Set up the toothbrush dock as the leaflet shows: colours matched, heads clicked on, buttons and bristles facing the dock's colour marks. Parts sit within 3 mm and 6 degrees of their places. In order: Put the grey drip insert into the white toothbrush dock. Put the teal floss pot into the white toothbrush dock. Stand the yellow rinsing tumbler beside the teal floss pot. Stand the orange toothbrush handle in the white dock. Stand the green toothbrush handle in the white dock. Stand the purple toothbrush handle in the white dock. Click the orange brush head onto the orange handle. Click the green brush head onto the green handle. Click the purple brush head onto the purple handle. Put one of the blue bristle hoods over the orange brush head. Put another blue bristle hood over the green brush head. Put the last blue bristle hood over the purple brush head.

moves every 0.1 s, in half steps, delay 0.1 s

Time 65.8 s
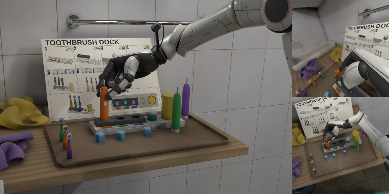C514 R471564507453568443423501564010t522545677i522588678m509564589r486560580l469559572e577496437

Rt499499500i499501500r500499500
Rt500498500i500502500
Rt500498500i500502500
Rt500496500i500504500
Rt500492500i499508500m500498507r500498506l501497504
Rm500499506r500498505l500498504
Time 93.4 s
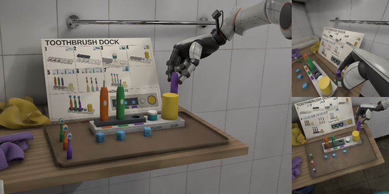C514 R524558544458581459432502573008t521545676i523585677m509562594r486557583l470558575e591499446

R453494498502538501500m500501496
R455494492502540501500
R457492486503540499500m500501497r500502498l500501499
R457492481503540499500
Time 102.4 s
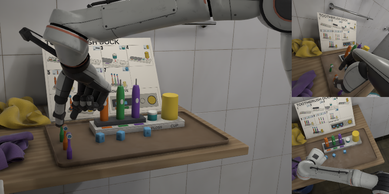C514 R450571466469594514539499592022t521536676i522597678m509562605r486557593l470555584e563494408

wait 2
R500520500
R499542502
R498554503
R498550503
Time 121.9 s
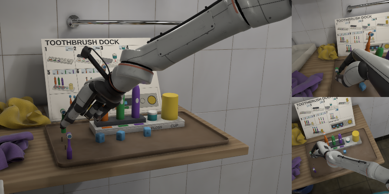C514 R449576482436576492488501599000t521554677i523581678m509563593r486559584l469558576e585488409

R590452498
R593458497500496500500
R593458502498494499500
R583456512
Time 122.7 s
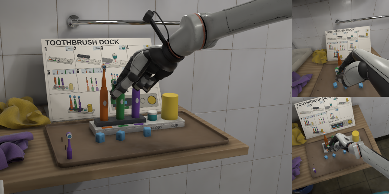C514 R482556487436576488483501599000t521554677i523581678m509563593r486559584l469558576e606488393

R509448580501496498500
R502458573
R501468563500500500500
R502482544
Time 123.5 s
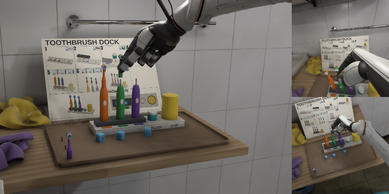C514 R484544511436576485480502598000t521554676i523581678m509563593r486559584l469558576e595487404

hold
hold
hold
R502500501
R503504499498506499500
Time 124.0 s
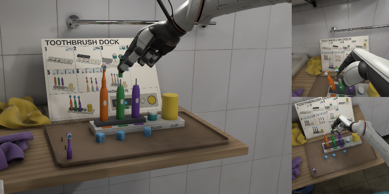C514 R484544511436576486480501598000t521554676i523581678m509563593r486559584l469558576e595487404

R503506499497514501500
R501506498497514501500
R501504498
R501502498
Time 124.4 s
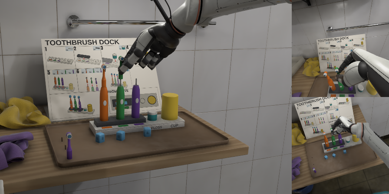C514 R484545511435576489488503599000t521554676i523581678m509563593r486559584l469558576e596487403

R501502498
R501504498
hold
R502504501
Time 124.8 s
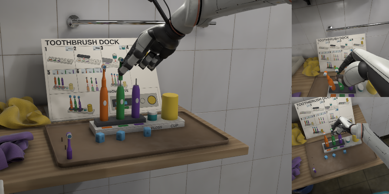C514 R484546511436576490488503599000t521554676i523581678m509563593r486559584l469558576e596487403

hold
R503504499
hold
R501502498
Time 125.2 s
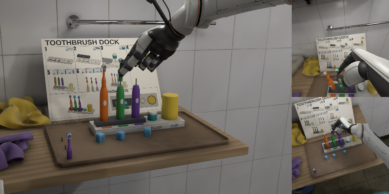C514 R484547511436576489488503599000t521554677i523581678m509563593r486559584l469558576e596487403

R500504500
hold
hold
R501498498
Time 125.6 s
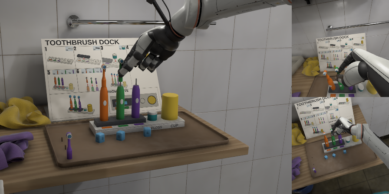C514 R484547511435576490488503599000t522554677i523581678m509563593r486559584l469558576e596487403

hold
hold
R502500501
hold
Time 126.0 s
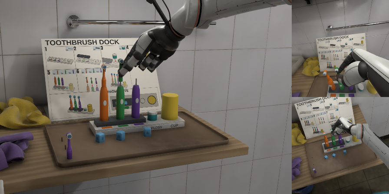C514 R484547511436576490488503599000t522554677i523581678m509563593r486559584l469558576e596487403

hold
R500504500500496500500t502507498i501494498r500501499
R502510501500494500500t502512496i502489496l500500499
R502514501500492500500t502515495i502486495m500500498r500502498l500500498
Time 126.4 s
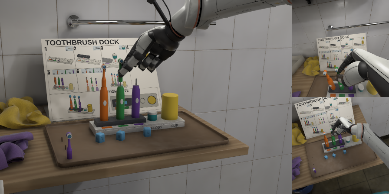C514 R484548511436576488486503599000t523554677i523581678m509563593r486559583l469558575e596487404

R500516500500492500500t500515495m500500497r500501497l500501498
R500520500500492500500m500501497r500501497l500501498
R500522500500492500500
R502518501500492500500
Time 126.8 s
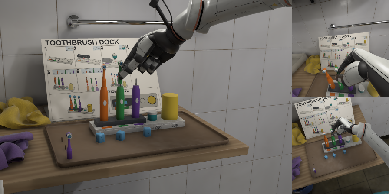C514 R484550511436575485480502598000t523554676i523580678m509564590r486560580l469559573e595487405

R499520502498492499500
R499520502
hold
hold
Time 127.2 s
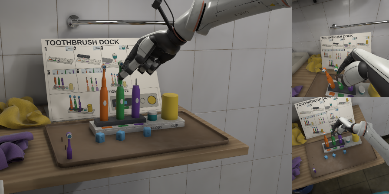C514 R484550511436575482476502597000t525554676i523580677m509564590r486561580l469559573e594487407

Rt497515495m500500499
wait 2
R498524499499492497500
R497528501499486497500
R499528502497490498500
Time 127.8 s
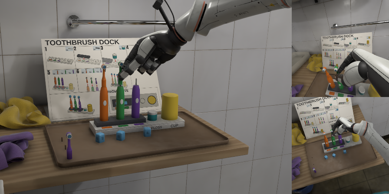C514 R484551511437575481472502596000t525554676i523580677m509564589r486561580l469559573e594487407

hold
hold
Rt499509497
Rt500509497
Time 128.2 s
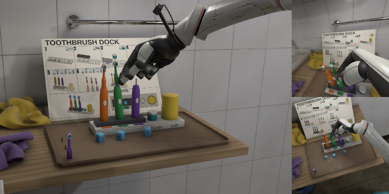C514 R484554511438575477469504595000t523560675i523576676m509564589r486561580l469559573e592488410

R501496498t498499502i499502502m500498517r500496514l502496512
hold
Rt498501501i500500501
Ri500496500l500500503
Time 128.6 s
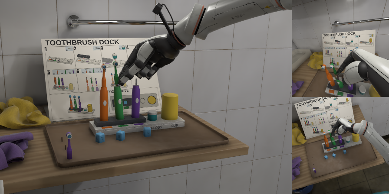C514 R484554511438575477469504595000t522558677i523578678m509562604r486557592l470555583e592487409

Rt500504499i501496499
R501496498t501509497i502491497m500500496r500501497l500501497
R501494498t501516495i502486495r500500496l501501496
Rt501516494i502485494m500499495r500500496
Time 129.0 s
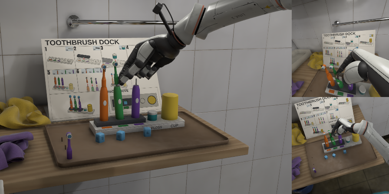C514 R484554511438575477470504595000t522560677i524576678m509562604r486557592l470556583e592487409

Rm500500495r500500496l501501496
Rr500500496
Rm500500496r500501496l501501497
Rm500500496r500501496l500501497
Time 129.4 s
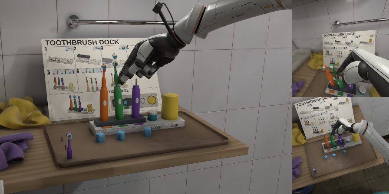C514 R484553511438575477470504595000t521561676i523576678m509562598r486557587l470557578e592487409

Rm500500496r500501496l500501497
Rm500500496r500501496l500501497
Rm500500496r499501496l500501497
hold
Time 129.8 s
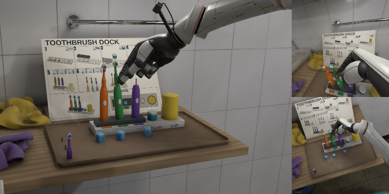C514 R484553511438575477470504595000t521560676i523576678m509562593r486558582l470558574e592487409

R509498501502500501500t501509496i502491496m500500499r499500500l501500500
R520498506504500501500t501493499i500505499m500501505r500500505l501499502
R526492508504500501500t500479500i498518500m500497509r500499511l501497508
R524484504t500476501i498521501m499499511l501498506
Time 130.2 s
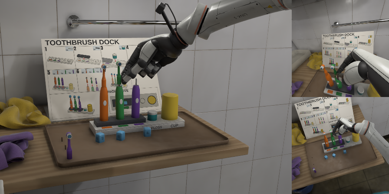C514 R487553513438576479470501595000t522554675i523581677m509562596r486558586l470557576e593487408

R519480503i498516501l500499503
R516480506m499502505r500500503l500500502
R511486502t500498500m500501503r500500503l500500502
hold
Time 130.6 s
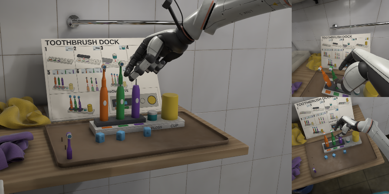C514 R490549513438576479469501595023t522536677i522597678m509562605r486557593l469556582e594487407

Rr500500501l500500503
R500498500
Rl501500502
Rl501499501
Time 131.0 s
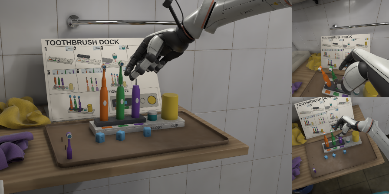C514 R490549513438576479469501595023t522536676i522597678m509562605r486557594l470555585e594487407

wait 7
R501498498
hold
hold
R484498494
R469496489
R467498488
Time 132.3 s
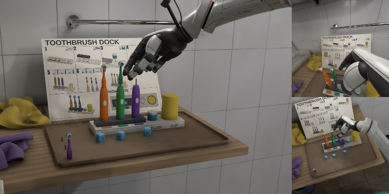C514 R487549513438576479469501595023t521536676i522597678m509562605r486557594l470555585e594487407

R478500493
R489498495
hold
hold
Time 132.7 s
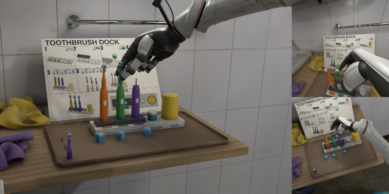C514 R483549511438576479469501595023t521536676i522597678m509562605r486557594l470555585e593487408

hold
Rt500502500i500498500
Rt500505500i500496500
hold
Rt500504500i500496500
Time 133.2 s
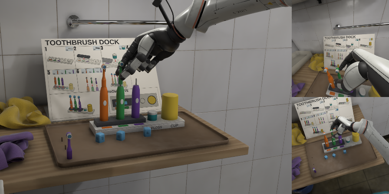C514 R483549511438576479469501595018t522539676i522595678m509562605r486557594l470555585e593487408

Rt500504500i500496500
Ri500495500
Rt500504500i500495500
Rt500503500i500495500
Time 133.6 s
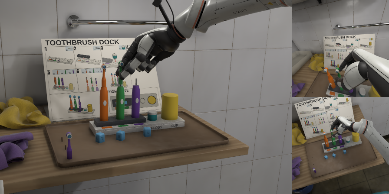C514 R483549511438576479469501595011t522544676i522590678m509562605r486557594l470555585e593487408

Rt499504500i500495500
Rt499504500i500495500
Rt499504500i500495500
Rt500504500i500495500
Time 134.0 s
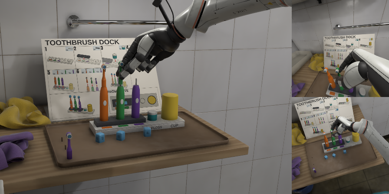C514 R483549511438576479469501595003t521548677i522584678m509562605r486557594l470555585e593487408

Rt500504500i500495500
Rt500504500i500494500
Rt500504500i501494500
Rt500502499i500497499
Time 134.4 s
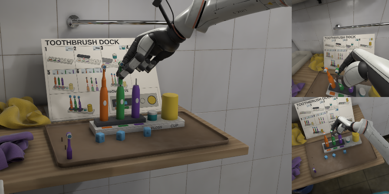C514 R483549511438576479469501595000t521551677i523579679m509562605r486557594l470555585e593487408

Rt501506498i501494497m500500496r500500497l500501497
Rr500500496l501501496
Rt501508498i501493498m500500495r500500496
Rm500500495r500500496l501501496
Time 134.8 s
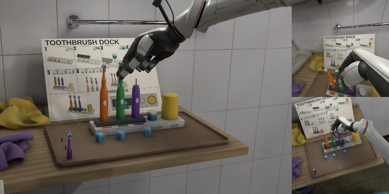C514 R483549511438576479469501595000t521552676i523578678m509562601r486557590l470556581e593487408

Rr500500496
Rt500506499m500500496r500500496l500501497
Rm500500496r500501496l500501497
R502500501500498500500t500508498i501492498m500500496l500501497
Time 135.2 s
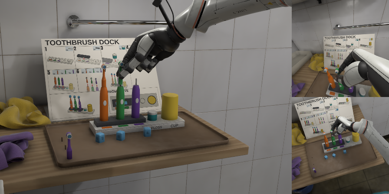C514 R483549511438576479469501595000t521552677i523578679m509562597r486557586l470557578e593487408

R501506503500490500500t501513496i502487496m500501497r500501497
R501512503500482500500t502516494i503484494m500501497r499501497l500501498
R501516503499478502500m500501497l500501498
R499520502499478502500t500516495m500500497r500502498l500501498
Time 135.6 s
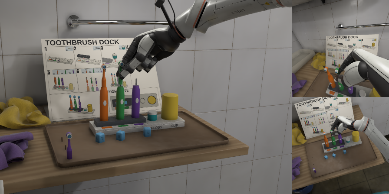C514 R483549511440576474461501592000t523552677i523577678m509564593r486558582l469559575e592487410

R499518502500486500500m500500497r500502498
hold
Rr499502498l500500499
hold
hold
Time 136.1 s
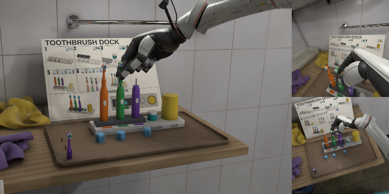C514 R483549512441575469454500589000t524552677i524577678m509564589r485561580l468559573e590488415

R498522499499490497500
R497526501499482497500
R499526502
R501524498498496499500
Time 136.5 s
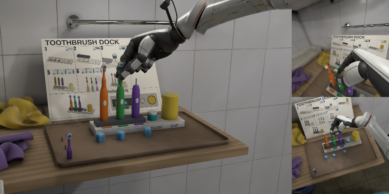C514 R483550512444575465447500585000t525552677i524577678m509564589r485561579l468559572e588489418

hold
hold
hold
R497528498499490497500
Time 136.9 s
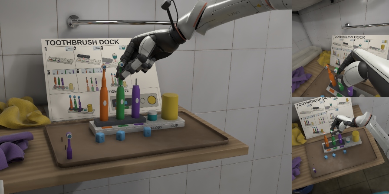C514 R483550512443574465447500585000t525552677i524577678m509564589r485561579l468559572e588489418

R496532499499484497500
R497532501498488496500
R501522498
hold
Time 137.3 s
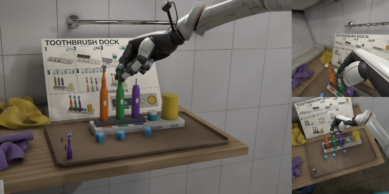C514 R483551512447574460440501580000t525552677i524577678m509564589r485561579l468559572e587490422

hold
hold
R501514496499506497500
R501508496499512497500
R503502492499522497500
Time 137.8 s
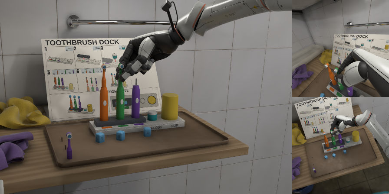C514 R483551512445575462444501583000t524552677i524577678m509564589r485561579l468559572e587489420

R504496493501528498500
R503496492501520498500
Rt501516495
R500498500
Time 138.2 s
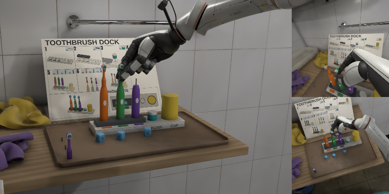C514 R483551511441575470456502590000t522552677i524577678m509564589r485561579l468559572e590488414

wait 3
R501500498
hold
R503502499
Rt502516495
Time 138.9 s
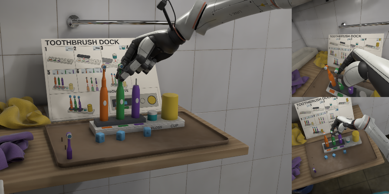C514 R483551511441575470456501590000t523552677i524577678m509564589r485561579l468559572e590488414

hold
hold
hold
R502500497500508500500
R502500497500514500500
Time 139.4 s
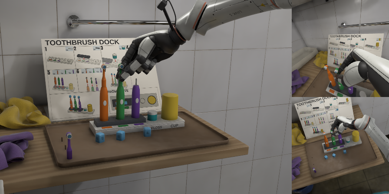C514 R483551511441575470456501590000t523552677i524577678m509564589r485561579l468559572e590488414

hold
hold
hold
hold
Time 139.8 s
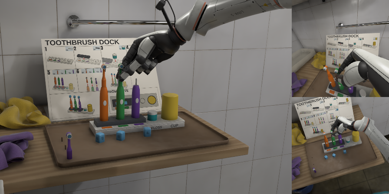C514 R483551511440575474461501592000t523552677i524577678m509564589r485561579l468559572e591488411

hold
Rt501508498i501492498
Rt499500500i500499500
Rt500499500i500501500
Rt500498500
Ri500502499
Rt500498500i500503500
